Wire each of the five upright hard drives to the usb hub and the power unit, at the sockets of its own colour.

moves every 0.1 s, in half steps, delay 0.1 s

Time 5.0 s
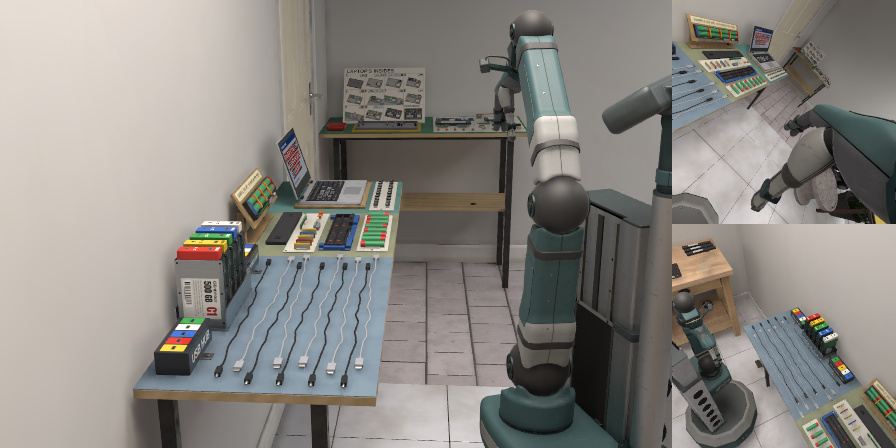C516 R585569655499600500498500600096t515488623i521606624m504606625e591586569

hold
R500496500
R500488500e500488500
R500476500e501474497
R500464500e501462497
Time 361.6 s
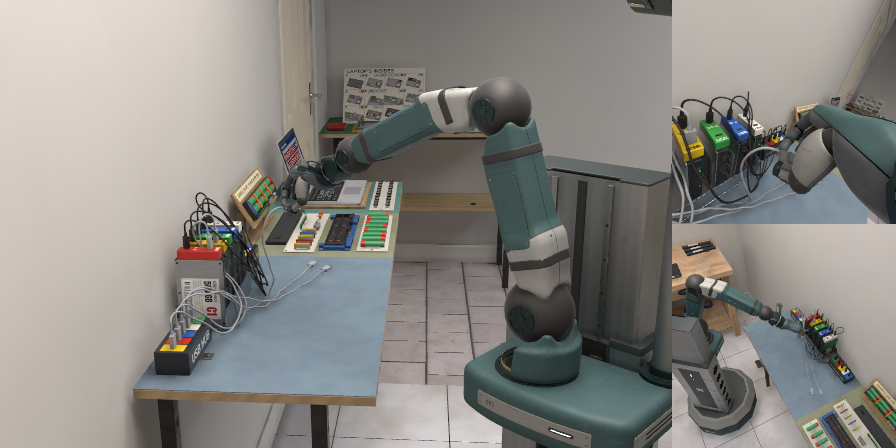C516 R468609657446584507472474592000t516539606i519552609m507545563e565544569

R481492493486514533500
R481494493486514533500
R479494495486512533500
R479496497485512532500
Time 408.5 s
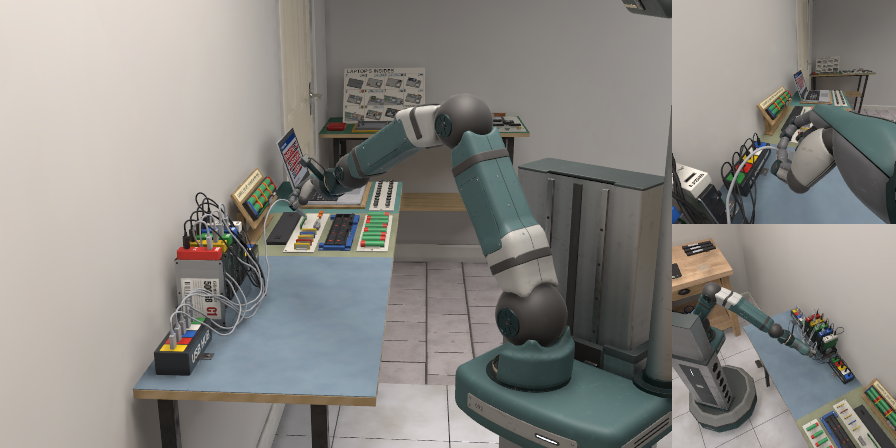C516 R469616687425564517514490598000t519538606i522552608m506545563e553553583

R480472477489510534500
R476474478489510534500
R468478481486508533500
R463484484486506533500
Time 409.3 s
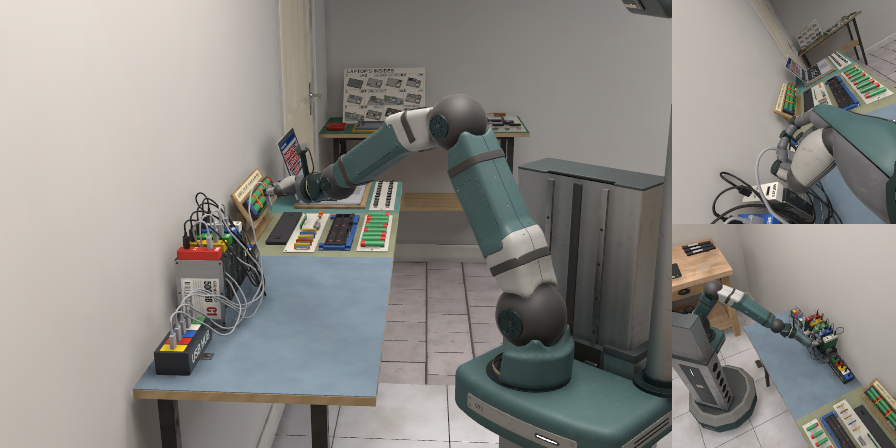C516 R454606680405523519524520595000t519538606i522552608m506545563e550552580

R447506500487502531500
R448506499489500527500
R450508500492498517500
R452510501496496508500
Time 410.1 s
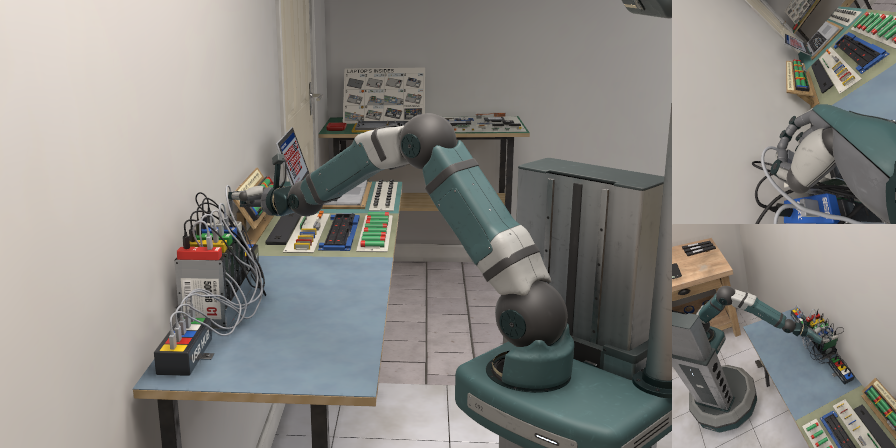C516 R435608680401503517517535592000t519539606i522552608m506545563e538561587

R496502501
hold
hold
R500498500
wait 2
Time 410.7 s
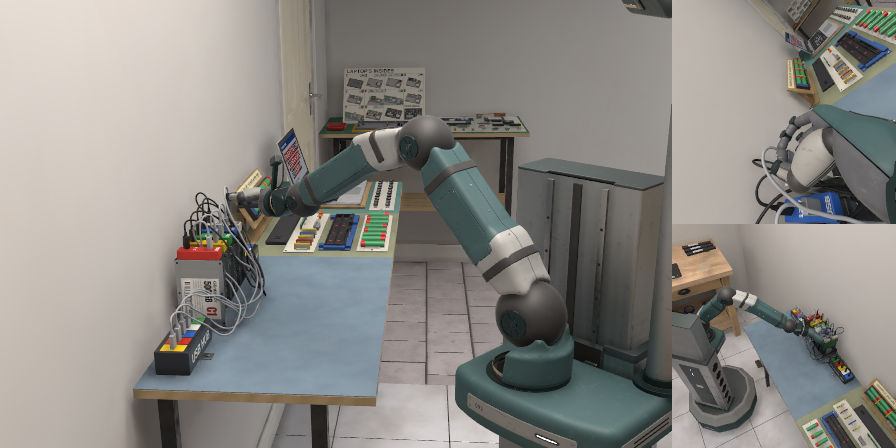C516 R434609680401503516516535592000t519539606i522552608m506545563e537562588

hold
R501502497
R504504495499500496500
R506504491
R506504491499500496500
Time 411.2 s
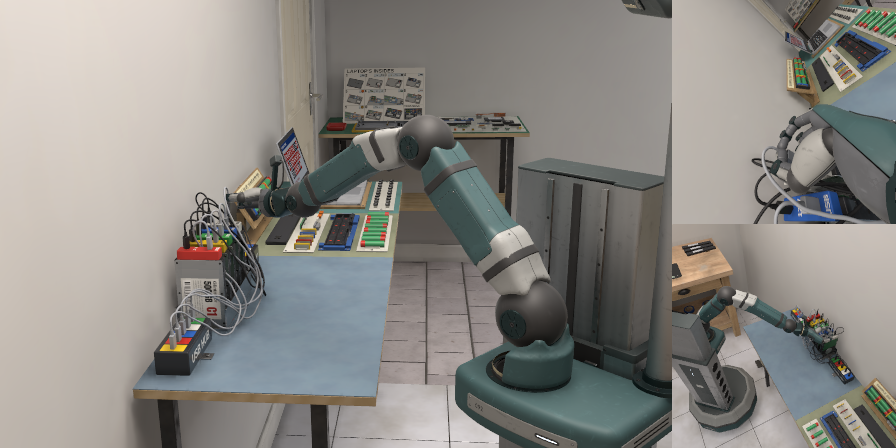C516 R434609679401504516516535592000t519539606i522552608m506545563e537562587

R504508495499500496500
R503510498
R502510499499500498500
R500508500
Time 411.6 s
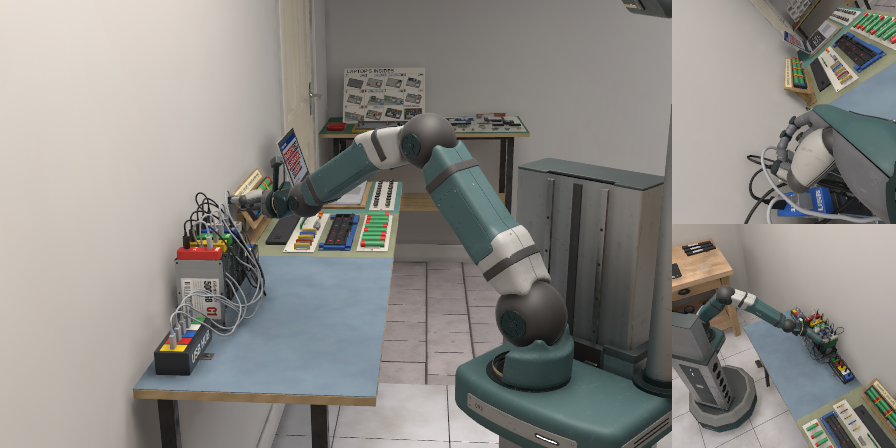C516 R435611678401507516517535592000t519539606i522552608m506545563e538561587

R501506504502500499500
R502502506504500499500
R501500502510498501500
R499500496517498500500
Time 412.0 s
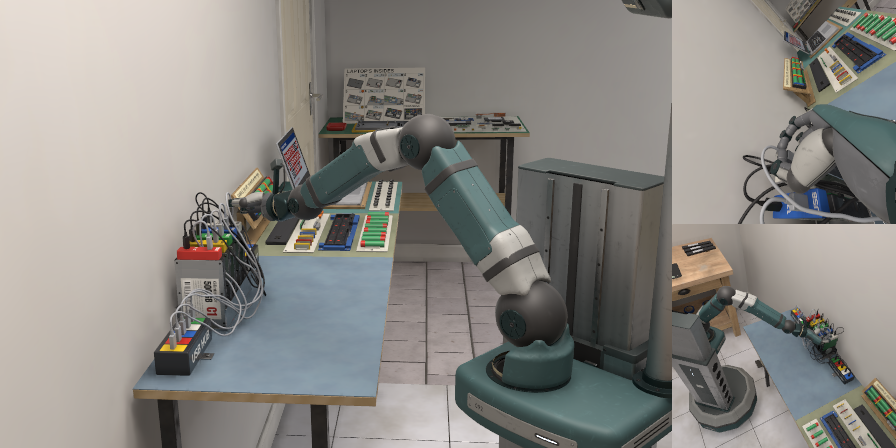C516 R435612679402507516517534592000t519539606i522552608m506545563e538562587

R500502493518496502500
R500504493516498502500
R499508496510498501500t500507496i499493495
R498512497t500509495i499491494
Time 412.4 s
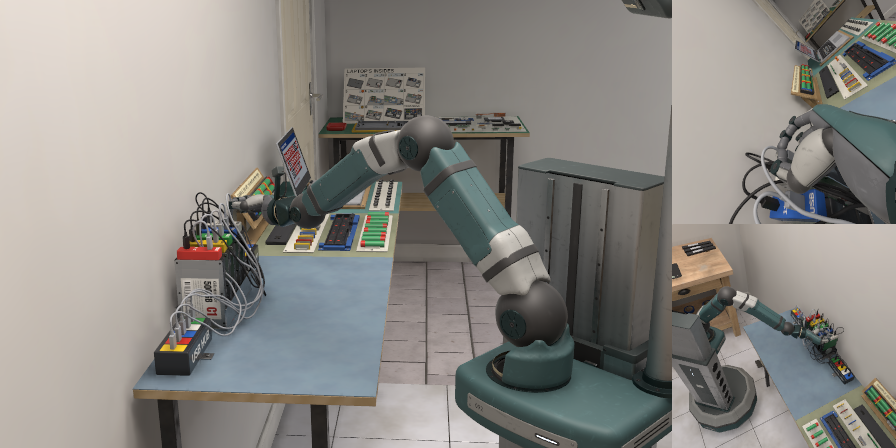C516 R435612678401505514515523596000t519538606i522552608m506545563e537562588

R499516498t500510494i499490493
R500520500500500500500t500512493i499489492
R500524500t501513493i502487491
R500528500t502514492i503486490
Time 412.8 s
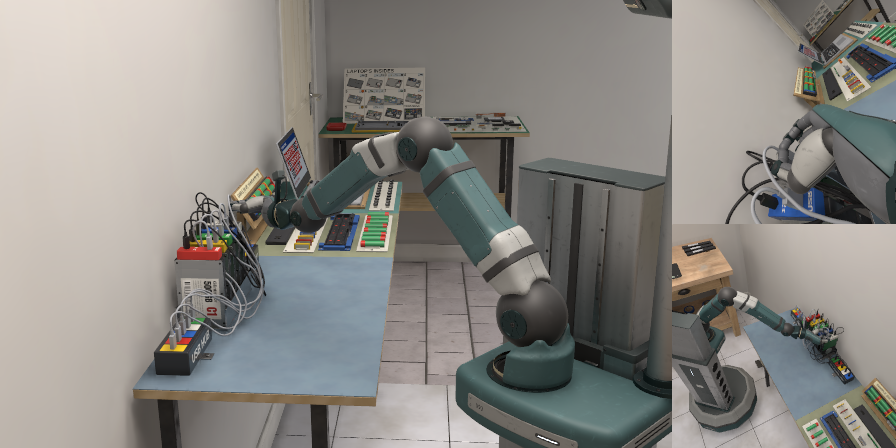C516 R435613677401503514514520597000t518538606i519552609m506545563e536563588

R500532500
R497536499
R497536499
R497540499
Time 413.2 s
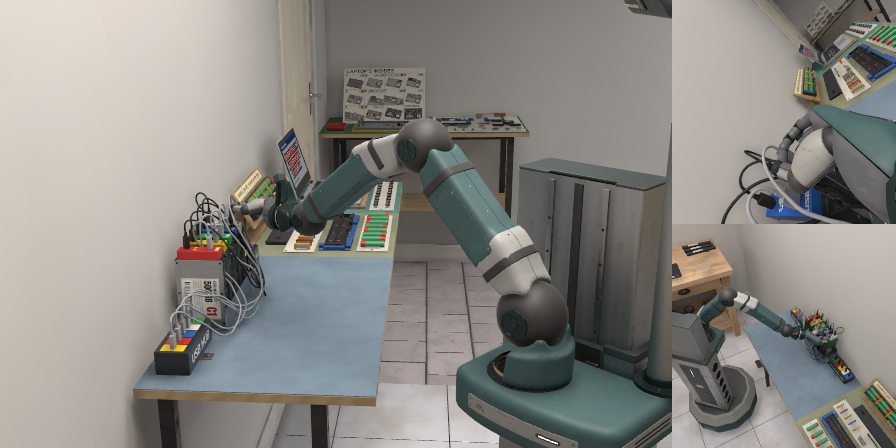C516 R435614677401502514514519597000t518538606i519552609m506545563e536564589

R500536500
R500542500
R498502501499500498500
R498500501496500498500
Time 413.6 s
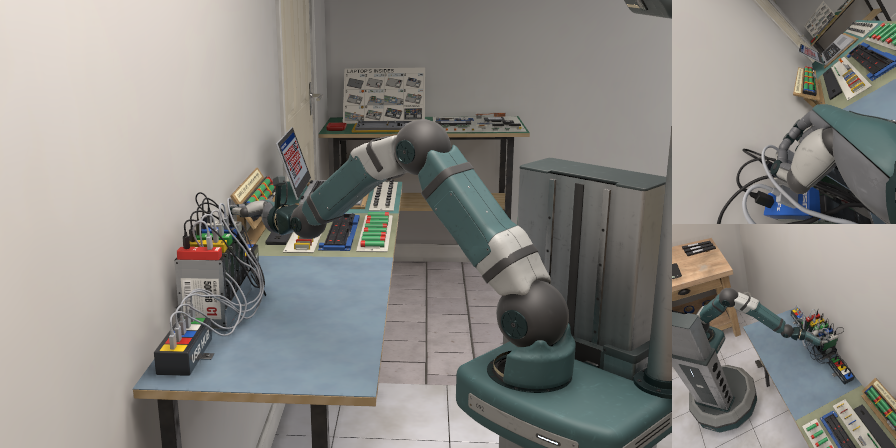C516 R435615677401502514514519597000t519538606i519552609m506545563e535564589

hold
hold
R500504500500500500500
hold
R502504499499500498500t501514492i503487490
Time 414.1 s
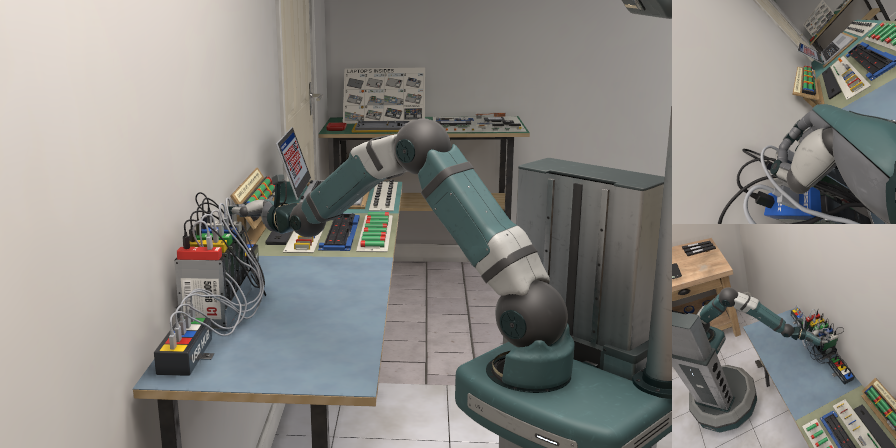C516 R435615677401503514514519597000t519538606i519552609m506545563e536564589

Rt500507496i501494494m500500502
R502504499497500499500t499498499i499505497m500498507
Rt499493502i499510499m500499507
Rt499492502i499510499
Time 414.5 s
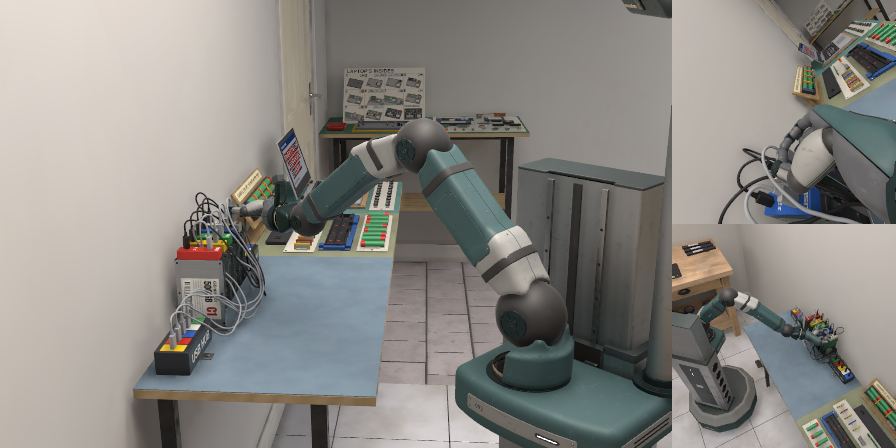C516 R435615677401504514514520597000t518538605i519555608m507544567e536563589

Rt500493501i499509501m500500502
Rt500498499m500500502
R500498500i500501500m500500502
R503498501i500498500m500500504
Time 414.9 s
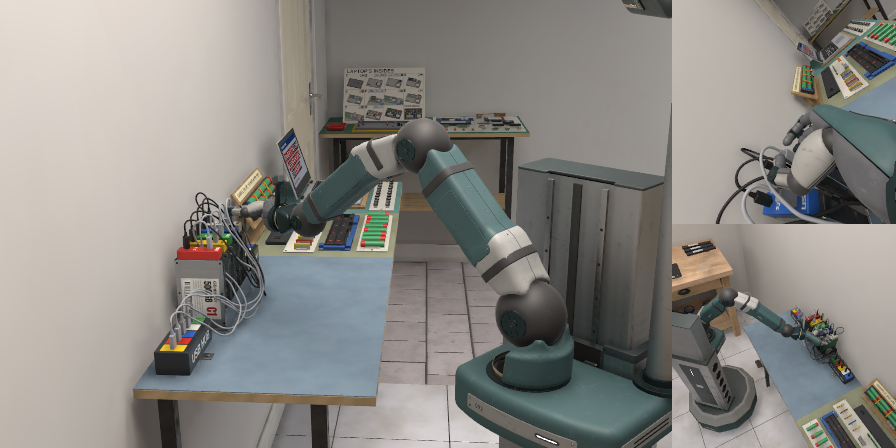C516 R435615677401504514515521597009t518531606i518565608m507544571e536563589

R511498498
R522496497500502500500m500500502
R533492495502502499500
R540490492502504499500
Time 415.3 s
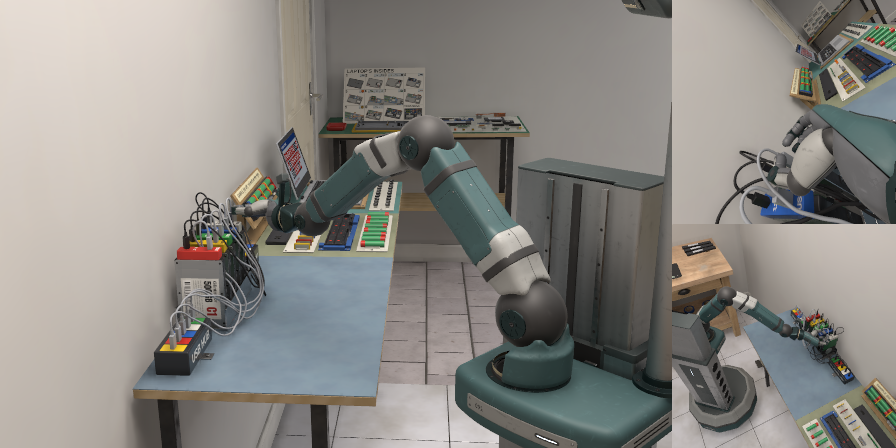C516 R439614677401504515516520597007t518531606i518563608m507544574e537562588

R546484493500504500500
R549482491501504494500t499490501i499510500
R546482486507502486500t498484502i498516501
R543482481513498477500t498486502
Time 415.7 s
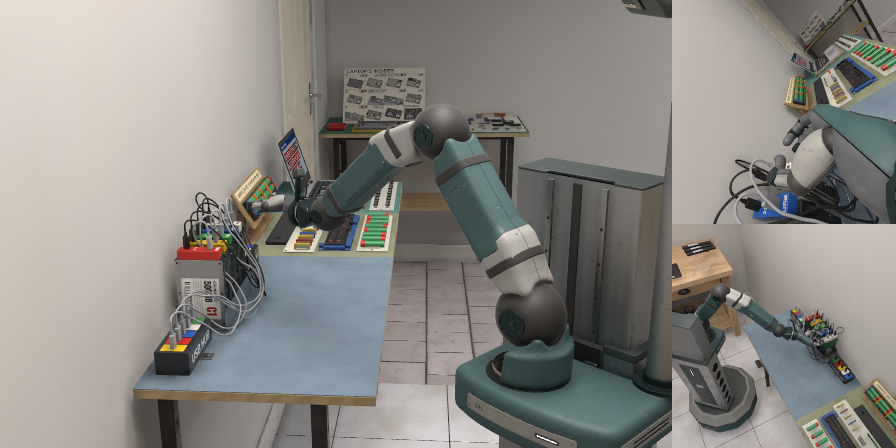C516 R449611675402507518519518596014t517527607i517568608m507544574e543557584

R543482481516498470500t499491501
R541480482517496467500
R538480482515496466500
R537482483515494466500
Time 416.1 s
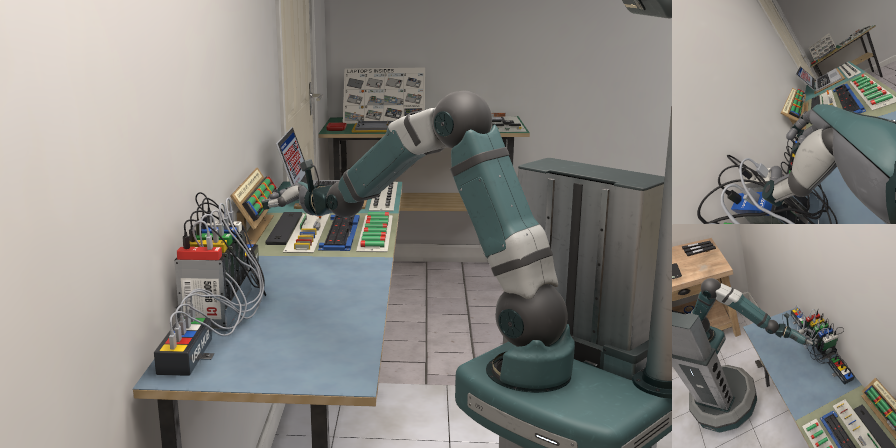C516 R458608671405526518519502598032t516515608i516579609m507544574e551551577

R537484483515494468500
R537482483515494468500
R538482482514492467500
R537482480514492467500
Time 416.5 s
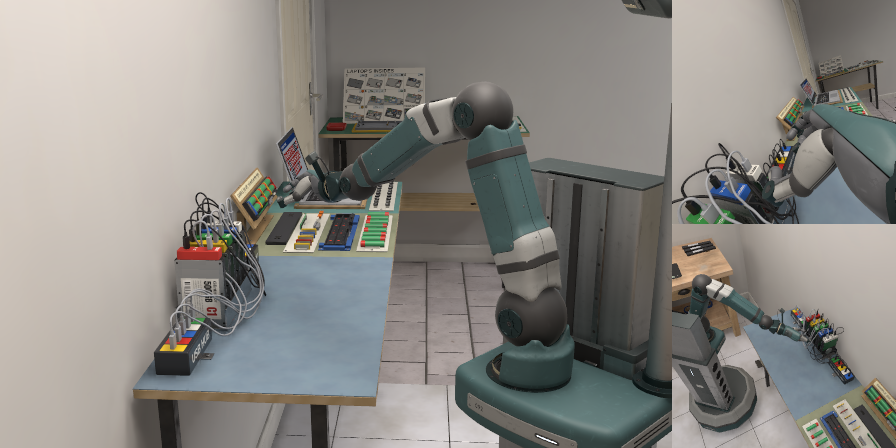C516 R467605667414547518514487598032t516514608i516579609m507544574e558546570

R535484481513492469500
R533484485511494473500
R528488488508494480500
R520492491506496487500
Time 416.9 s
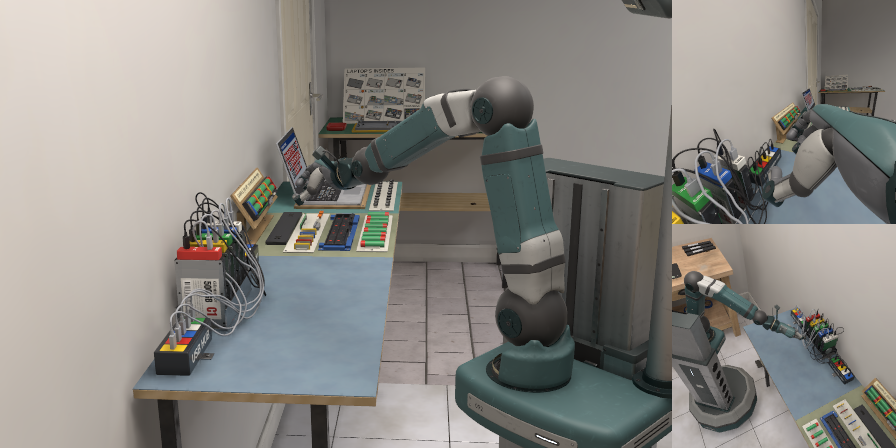C516 R475602664424563519504476597032t516514608i516579609m507544574e565543563

R513494494502498492500
R507496496501498494500
hold
R500500500500500500500
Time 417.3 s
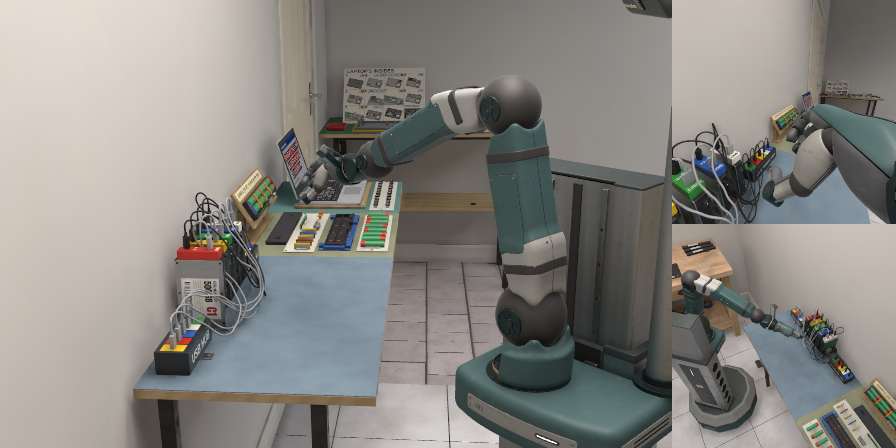C516 R478601662428567519501473596032t516514608i516579609m507544574e567543560

hold
hold
hold
hold
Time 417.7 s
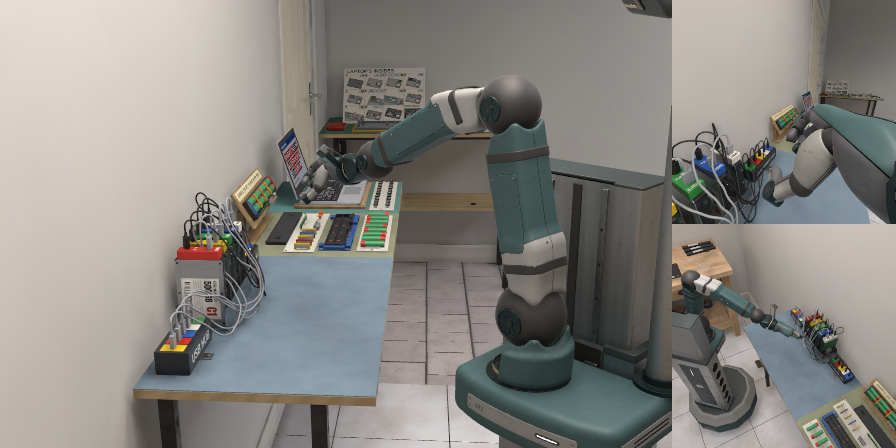C516 R477601662428567519501474596032t516514608i516579609m507544574e567543560

hold
hold
hold
hold
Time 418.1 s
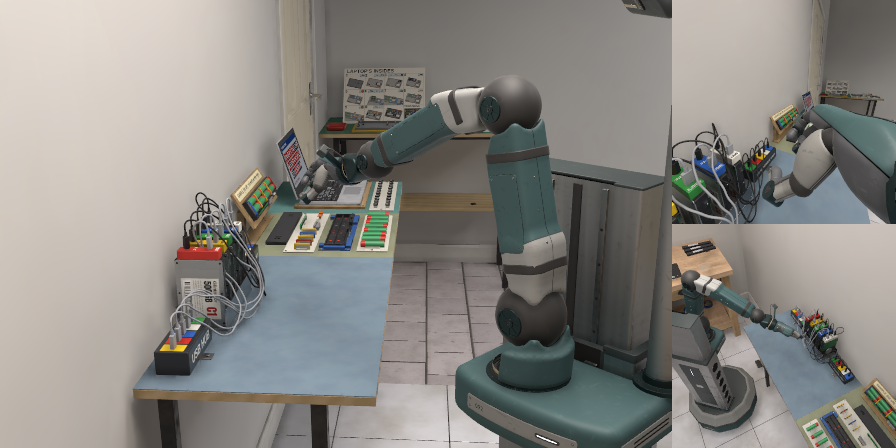C516 R477601662428567519501474596032t516514608i516579609m507544574e567543560

done
